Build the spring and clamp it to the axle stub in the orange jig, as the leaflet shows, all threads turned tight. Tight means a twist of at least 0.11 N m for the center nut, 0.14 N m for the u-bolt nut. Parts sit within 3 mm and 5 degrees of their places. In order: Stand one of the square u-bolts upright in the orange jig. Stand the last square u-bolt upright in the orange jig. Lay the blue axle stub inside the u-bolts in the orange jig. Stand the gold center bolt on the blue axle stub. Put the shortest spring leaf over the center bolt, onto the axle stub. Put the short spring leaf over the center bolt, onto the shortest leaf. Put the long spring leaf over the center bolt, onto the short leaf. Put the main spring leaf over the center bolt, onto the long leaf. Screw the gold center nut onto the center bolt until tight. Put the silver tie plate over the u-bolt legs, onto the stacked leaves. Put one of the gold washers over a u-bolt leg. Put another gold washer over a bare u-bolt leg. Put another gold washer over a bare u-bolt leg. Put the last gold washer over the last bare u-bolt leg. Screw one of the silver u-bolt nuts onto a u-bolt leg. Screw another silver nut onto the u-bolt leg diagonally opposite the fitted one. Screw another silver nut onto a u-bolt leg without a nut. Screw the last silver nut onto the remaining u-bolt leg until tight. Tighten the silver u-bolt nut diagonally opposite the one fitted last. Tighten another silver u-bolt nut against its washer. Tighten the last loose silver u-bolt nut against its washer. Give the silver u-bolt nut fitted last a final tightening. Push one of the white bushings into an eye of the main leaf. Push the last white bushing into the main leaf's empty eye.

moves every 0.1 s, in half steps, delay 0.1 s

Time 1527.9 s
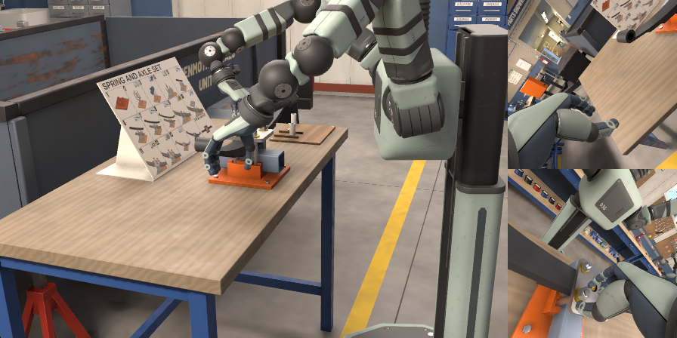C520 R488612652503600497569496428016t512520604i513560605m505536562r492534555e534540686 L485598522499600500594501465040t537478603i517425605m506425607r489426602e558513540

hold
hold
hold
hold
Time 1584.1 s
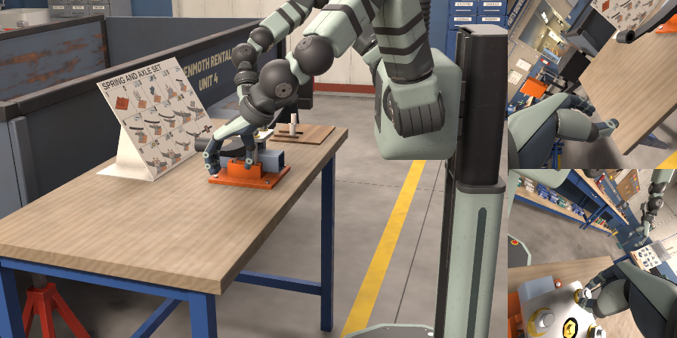C520 R496612632501600496498496400006t511526604i515552605m505538552r492536547e546530691 L485598522499600500594501465040t537478603i517425605m506425607r489426602e558513540

R503500502500616500500
R503500502500608500500t506518494
R502500501502570501500e516474460
hold
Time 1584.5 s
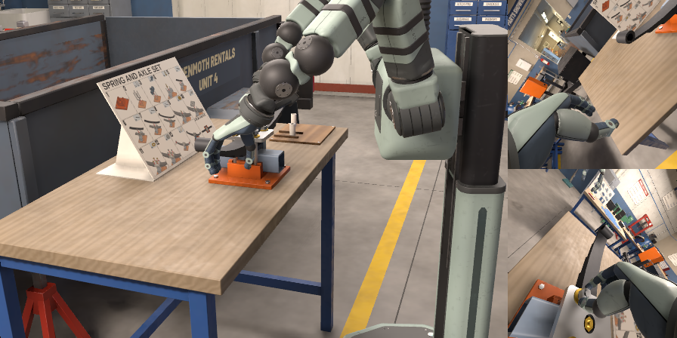C520 R496612632499600498426497433006t512526604i515552606m505538552r492536547e556522688 L485598522499600500594501465040t537478603i517425605m506425607r489426602e558513540

hold
hold
Rt504514496i501486495
R504500500500498500500t501505499i500495499
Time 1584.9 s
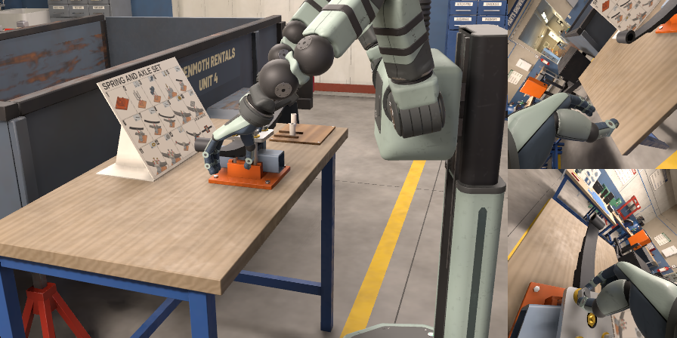C520 R496612632498600499419498442007t513526605i515551605m505538552r492536547e557521686 L485598522499600500594501465040t537478603i517425605m506425607r489426602e558513540

R504498500500494500500t499500500i500501500
R504496500498484499500t499499500
R503494502498450499500
R502492501500414500500t500499500i500500499
